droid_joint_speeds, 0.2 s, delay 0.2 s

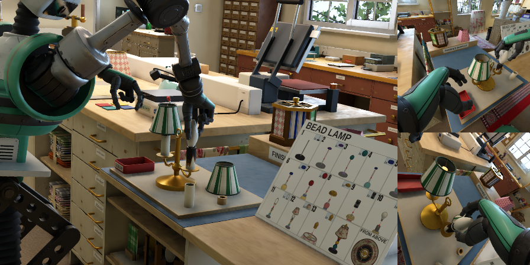R joints 147 29 -147 114 99 -21 38, 505 -74 193, 0 0 -100, 81 58 0, 40, tips 15 19 124, 24 75 126, 7 74 125, -10 40 66, -21 39 60. L joints 13 49 11 129 78 -79 33, 427 200 225, -10 -57 -82, -98 18 0, 45, tips 15 -17 124, 24 -77 125, 6 -77 125, -10 -40 66, -22 -39 60. Torso joints 241. Base. Camera -374 -1483 572, 52 82 -22, 85 -52 6

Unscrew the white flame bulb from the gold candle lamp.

[-0.43, -0.03, 0.70, 0.02, -0.56, -1.63, 2.00, 0.58, 0.000, 0.000, 0.000, 0.000, 0.000, 0.000, 0.000, 0.000, 0.000, 0.000, 0.000, 0.000, 0.000, 0.000, 0.000, 0.03, 0.01, -0.01, 0.00, 0.00, -0.01, 0.01, 0.52, 0.000, 0.000, 0.000, 0.000, 0.000, 0.000, 0.000, 0.000, 0.000, 0.000, 0.000, 0.000, 0.000, 0.000, 0.000, -0.005, 0.000, 0.000, 0.00]
